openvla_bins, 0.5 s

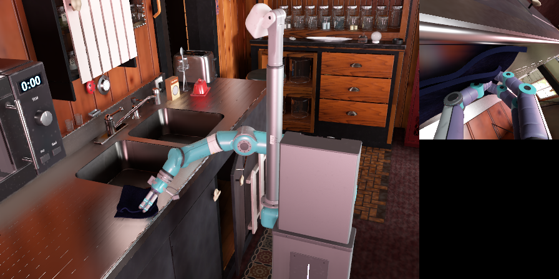R -247 254 1565, -58 81 -8, 13 0 -99, 0, tips 0 -4 119, 10 9 122, -10 1 120. Camera 1839, -7 -89 -45

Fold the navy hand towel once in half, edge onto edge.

127 131 122 126 125 127 0 128 128 128 128 128 128 128 128 128
